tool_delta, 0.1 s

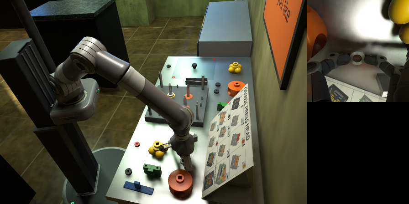R 21 859 606, 0 100 2, -24 -2 97, 29, tips 0 -28 157, 30 116 164, 0 24 160, -30 116 165. Base. Camera 863, -9 63 77, 99 14 0

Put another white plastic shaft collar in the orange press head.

R501499496502500500485t500502499i500493505m500496499r500493505 B500500500
